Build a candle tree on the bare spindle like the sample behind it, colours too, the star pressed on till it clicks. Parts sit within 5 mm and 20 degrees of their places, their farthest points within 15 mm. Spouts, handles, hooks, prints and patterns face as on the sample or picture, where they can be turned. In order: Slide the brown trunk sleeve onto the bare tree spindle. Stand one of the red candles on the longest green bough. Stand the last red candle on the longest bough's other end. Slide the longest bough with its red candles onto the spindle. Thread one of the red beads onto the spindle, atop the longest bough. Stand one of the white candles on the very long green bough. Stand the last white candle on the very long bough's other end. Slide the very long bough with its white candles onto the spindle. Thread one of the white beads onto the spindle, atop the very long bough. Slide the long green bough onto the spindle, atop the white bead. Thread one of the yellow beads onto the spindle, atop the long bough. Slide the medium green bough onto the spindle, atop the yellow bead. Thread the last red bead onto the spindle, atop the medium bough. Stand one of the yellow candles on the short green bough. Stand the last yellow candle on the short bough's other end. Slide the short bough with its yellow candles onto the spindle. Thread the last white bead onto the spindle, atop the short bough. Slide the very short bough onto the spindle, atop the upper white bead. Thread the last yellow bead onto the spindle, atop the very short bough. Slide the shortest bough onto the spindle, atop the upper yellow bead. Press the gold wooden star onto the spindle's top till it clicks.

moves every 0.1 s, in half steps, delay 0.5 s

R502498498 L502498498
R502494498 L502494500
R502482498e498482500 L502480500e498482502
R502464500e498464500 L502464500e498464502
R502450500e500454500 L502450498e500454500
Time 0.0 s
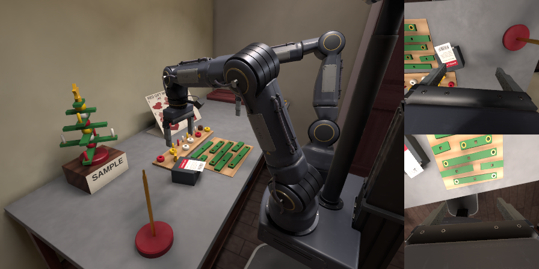C527 R549598494500600500559500581110e624524477 L479600427500600500441500419110e526527366

R502446498e500456500 L502446498e500456500
R502448498e500456500 L502448498e500456500
R502454500e498458502 L502456498e500458502
R500456500e498458502 L502458498e498458502
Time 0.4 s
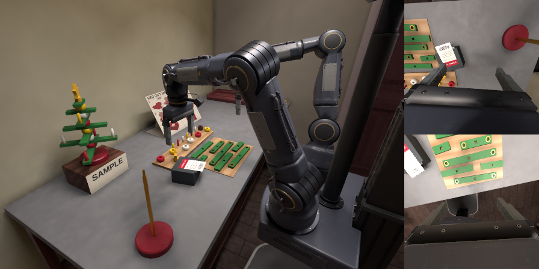C527 R549594494500600500559500581110e624520477 L479596427500600500441500419110e526523366

R502460500e498458502 L502460500e498458502
R502470498e496458502 L502468500e496458502
Re496474500
R502496498
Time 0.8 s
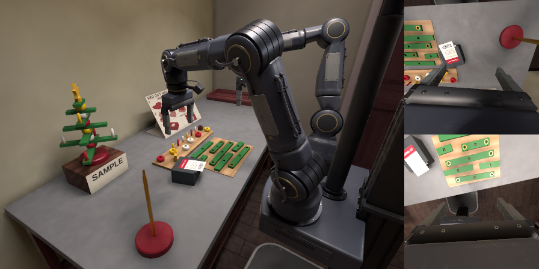C527 R549584494500600500559500581110e624511477 L479586427500600500441500419110e526514366

hold
hold
L502496498
hold
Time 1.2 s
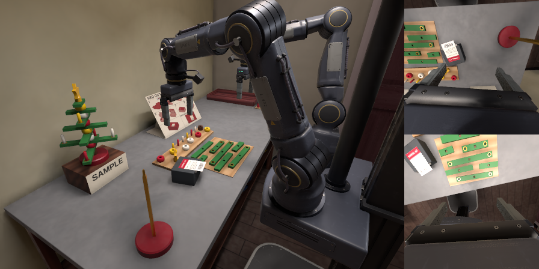C527 R549578494500600500559500581110e624503477 L479579427500600500441500419110e526506366

B503496493
B507489482
B512481469
B516473456
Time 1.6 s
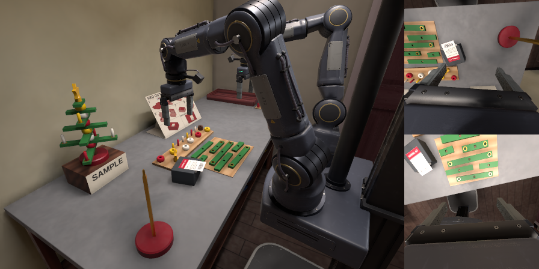C527 R549578494500600500559500581110e624503477 L479580427500600500441500419110e526506366

B520467444
R504500502 B523462436
B526457429
B527453423
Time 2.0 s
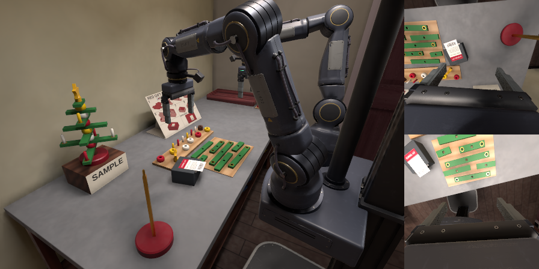C527 R554578500500600500563500578110e628503481 L480580437500600500437500422110e525506375

B528451420
B528452420
B527454424
B525457429
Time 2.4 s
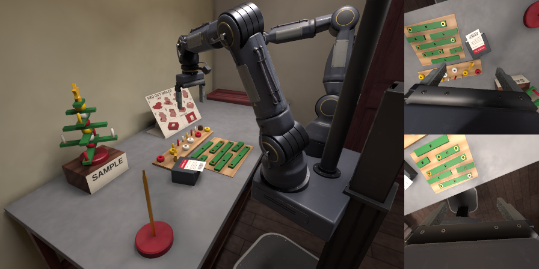C527 R575578526500600500576500565110e645503493 L492580477500600500424500435110e524506407

B523461435
B520467443
B516474457
B512481469
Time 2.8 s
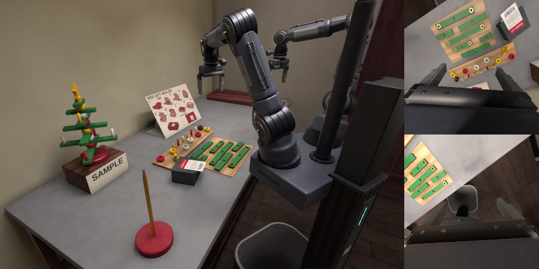C527 R609578553500600500589500546110e669503504 L517580524500600500411500454110e532506448

B507489482
hold
hold
hold
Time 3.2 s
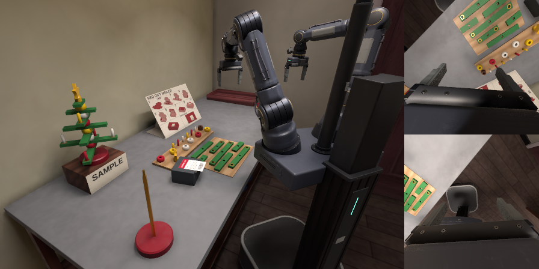C527 R637578566500600500595500531110e688503508 L541580553500600500405500469110e544506476

hold
hold
hold
hold
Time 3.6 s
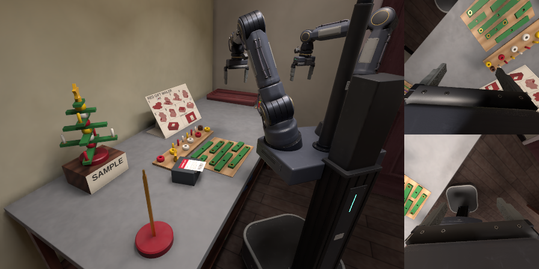C527 R642578568500600500596500528110e692503509 L546579558500600500404500472110e547506481

L494506500498506500460
L488516502494514498460
L480528507490524498460
L474536509488532498460
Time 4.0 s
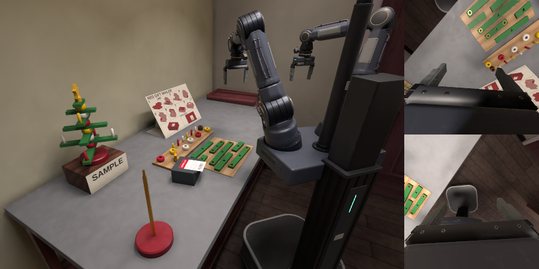C527 R642578568500600500596500528110e692503509 L546580558500600500404500472110e547506481

L470540511488536498460
L466542509486538498470
L468540509486536500500
L468540511486538502500
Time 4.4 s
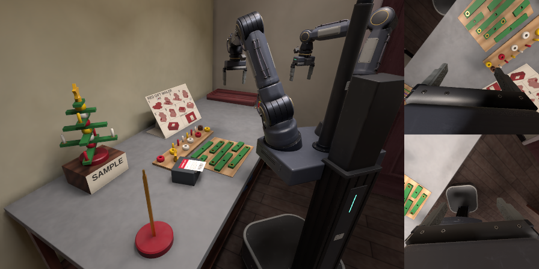C527 R642578568500600500596500528110e692503509 L544583559501600496402500481090e546508485

L466540511486538502500
L466542511488538502500
L466542511488536504500
L466540513488536506500
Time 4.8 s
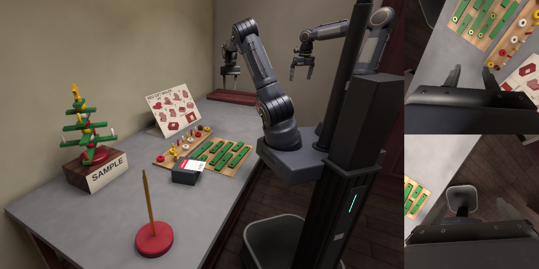C527 R642578568500600500596500528110e692503509 L537592562499599486400500508045e543513494

L466538513486536506500
L464540513486538506500
L464540513488538508500
L464540513490538510500
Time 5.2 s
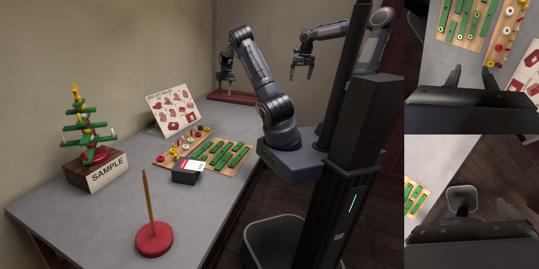C527 R642578568500600500596500528110e692503509 L530601565492597477406500535045e541520503

L464540513490538510500
L464540515490536510500
L462540515492536510500
L462540515492538512500
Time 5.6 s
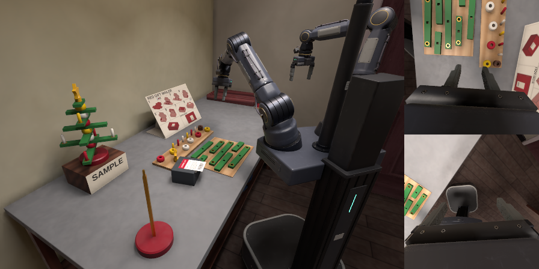C527 R642578568500600500596500528110e692503509 L523609568480594472419501558045e541526511

L462540515492538512500
L465540517492538512500
L465540519494536512500
L465540519496538514500
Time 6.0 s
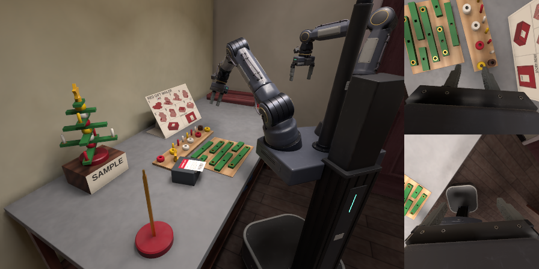C527 R642578568500600500596500528110e692503509 L515618572466590472437500578045e541532517

L465538517496538514500
L467538519496538514500
L467538519498536514500
L465540521498536514500
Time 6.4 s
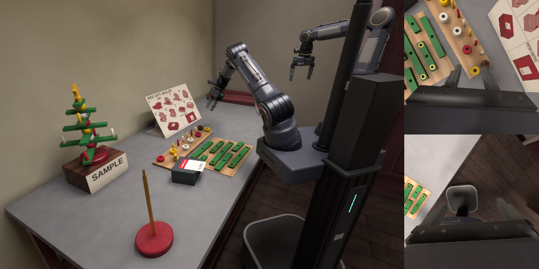C527 R642578568500600500596500528110e692503509 L507627576452585479461501592045e541537521

L467544519500536514500
L471550517500532512500
L482548511502522508500
L492542504502510504500
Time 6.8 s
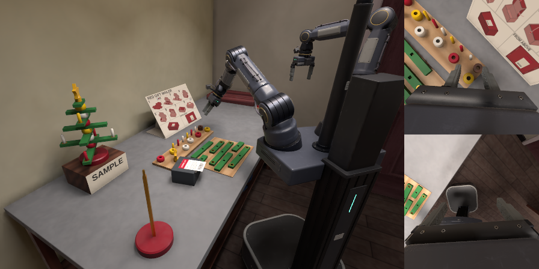C527 R642578568500600500596500528110e692503509 L500635580439579492487500599045e541541523

L498524500
hold
L502498498500500500500
hold
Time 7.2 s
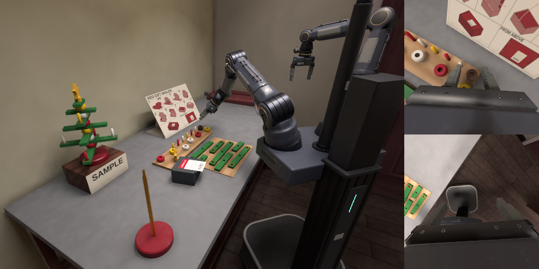C527 R642578568500600500596500528110e692503509 L494646584433574506509500600045e541546526

L502500498
L500516500
L498534500
L498542498
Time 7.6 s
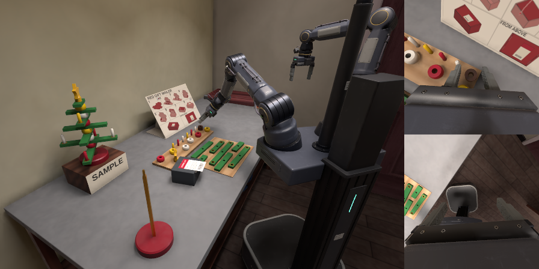C527 R642578568500600500596500528110e692503509 L494649584432573507510500600045e542548528

L500540498e494534512
L500534498
L500530498
L502518498
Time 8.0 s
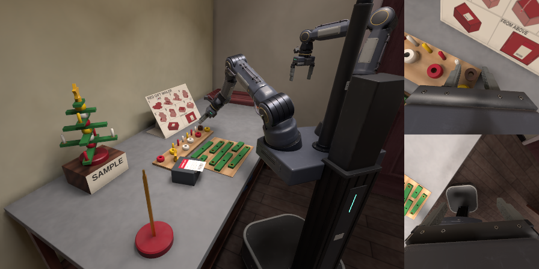C527 R642578568500600500596500528110e692503509 L493652584432573507510500600045e542551529

hold
hold
L500498498500500500460
L500498498500500500460
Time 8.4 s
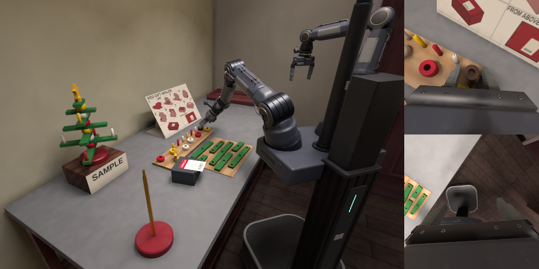C527 R642578568500600500596500528110e692503509 L493660584432573507510500600045e541557531

L500500498500500500460
hold
L500498498500500500460
L500498498500500500490
L502498498500500500490
L502498498500500500490
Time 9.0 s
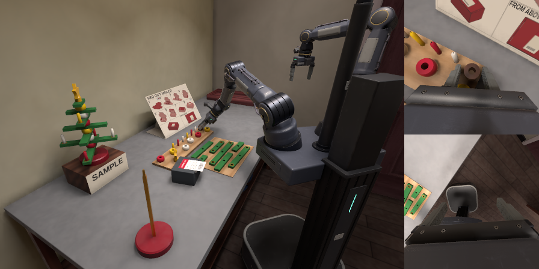C527 R642578568500600500596500528110e692503509 L493661584432573507510500600045e541557531

hold
hold
hold
hold
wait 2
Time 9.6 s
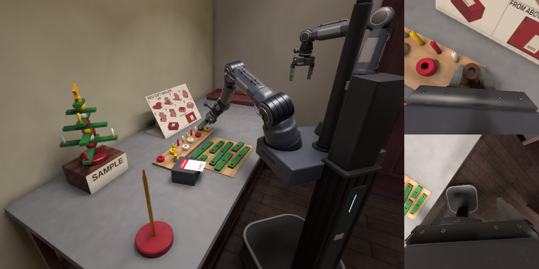C527 R642578568500600500596500528110e692503509 L493661584432573506510500600033e541557531

hold
L502496498
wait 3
L500478496
L500458492
L495438470500492500500
L492434442500482500500
L487440414500472500500
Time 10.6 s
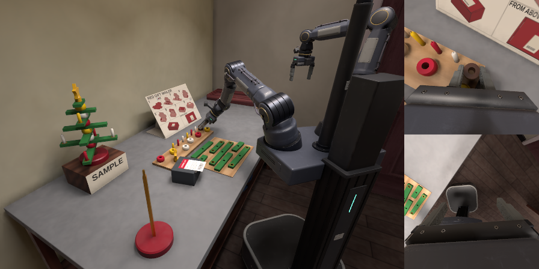C527 R642578568500600500596500528110e692503509 L494661584432573506510500600033e541557531

L485450396500466500500
L482456389500464500500
L482456391500464500500
L482456389498464500500
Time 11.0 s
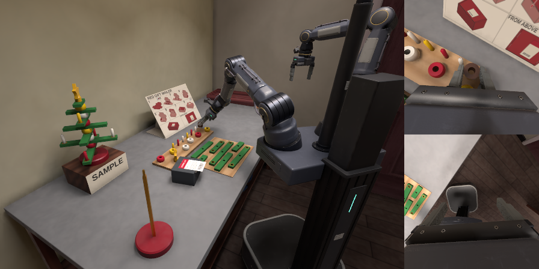C527 R642578568500600500596500528110e692503509 L493650579432573503504500600033e541547527

L484456386498464500500
L484456386500464500500e482460447
L484456386500464500500
L484456388500464500500
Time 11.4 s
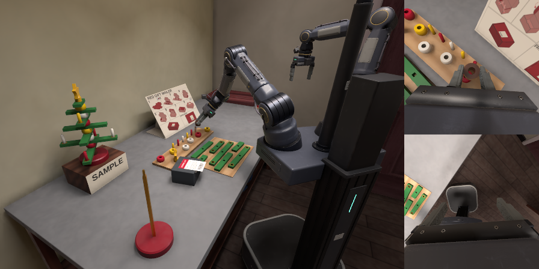C527 R642578568500600500596500528110e692503509 L489640557433574487480500598033e539535518

L486458390498464500500
L486456390498464500500
L486456390498466500500
L486456390500466500500
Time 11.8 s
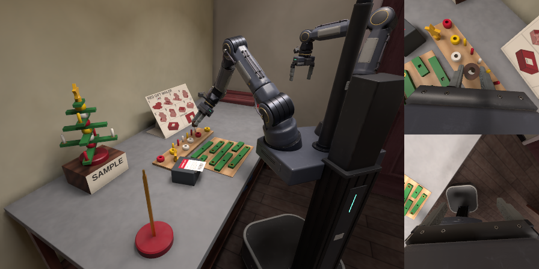C527 R642578568500600500596500528110e692503509 L485631534439574470456500590033e535525506

L488458390500466500500
L486458390500468500500
L486460390498470500500
L486458390498472502500
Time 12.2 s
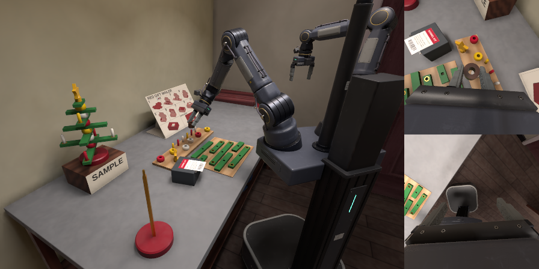C527 R642578568500600500596500528110e692503509 L482623511448573456435500576033e534518494

L488462392500474502500
L486462390500476500500
L486464390500478500500
L486466392500480500500
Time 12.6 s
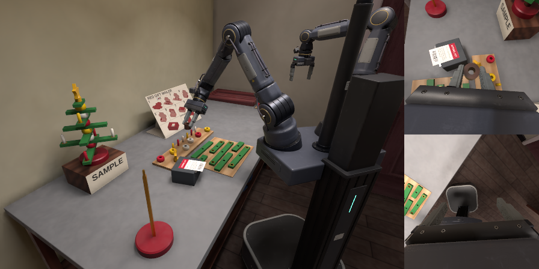C527 R642578568500600500596500528110e692503509 L478614489460573445419500559033e534512481

L486466390498482500500
L484466390498484500500
L484468392500488500500
L484470390500490502500
